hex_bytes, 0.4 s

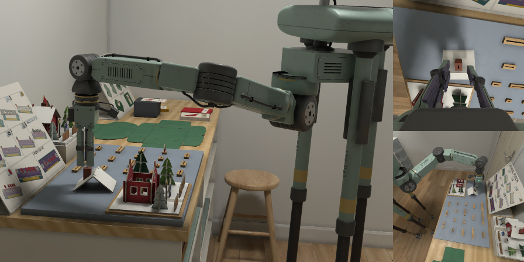R -279 413 1441, 0 100 0, -3 0 100, 38. Base. Camera 516, 1 22 98, 100 -5 0

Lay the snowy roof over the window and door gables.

8008058D18158127FDAEE800800800
